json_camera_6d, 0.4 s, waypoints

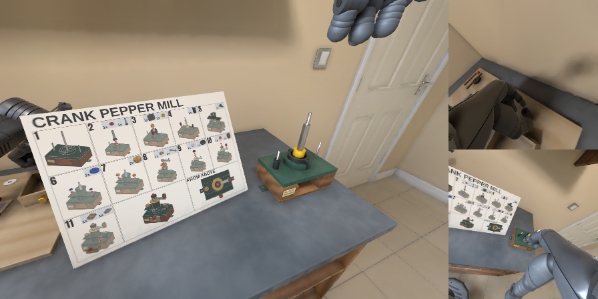R 89 -62 65, 0 87 50, 0 -50 87, 96, tips 15 -12 123, 21 106 124, 4 106 125, -13 107 122, -28 104 102. L -566 51 545, 2 75 66, 99 9 -14, 16, tips 15 -25 124, 15 -69 125, 6 -43 74, -10 -40 66, -22 -39 59. Base. Head 0 17. Camera 367, 0 -86 -52
{"right": {"position": [0.089, -0.062, 0.065], "rotation": [-1.000, 0.000, -0.001, -0.001, -0.496, 0.868], "gripper": 0.096, "thumb": [0.015, -0.012, 0.123], "index": [0.021, 0.106, 0.124], "middle": [0.004, 0.106, 0.125], "ring": [-0.013, 0.107, 0.122], "little": [-0.028, 0.104, 0.102]}, "left": {"position": [-0.566, 0.051, 0.545], "rotation": [0.164, -0.650, 0.742, 0.986, 0.090, -0.139], "gripper": 0.016, "thumb": [0.015, -0.025, 0.124], "index": [0.015, -0.069, 0.125], "middle": [0.006, -0.043, 0.074], "ring": [-0.010, -0.040, 0.066], "little": [-0.022, -0.039, 0.059]}, "base": [0.000, 0.000, 0.000], "head": [-0.001, 0.297]}

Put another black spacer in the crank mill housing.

{"right": {"position": [0.089, -0.062, 0.066], "rotation": [-1.000, 0.000, -0.001, -0.001, -0.495, 0.869], "gripper": 0.096, "thumb": [0.015, -0.012, 0.123], "index": [0.021, 0.106, 0.124], "middle": [0.004, 0.106, 0.125], "ring": [-0.013, 0.107, 0.122], "little": [-0.028, 0.104, 0.102]}, "left": {"position": [-0.566, 0.051, 0.545], "rotation": [0.164, -0.650, 0.742, 0.986, 0.090, -0.139], "gripper": 0.008, "thumb": [0.015, -0.031, 0.124], "index": [0.015, -0.064, 0.125], "middle": [0.006, -0.044, 0.074], "ring": [-0.010, -0.040, 0.066], "little": [-0.021, -0.039, 0.059]}, "base": [0.000, 0.000, 0.000], "head": [0.000, 0.299]}
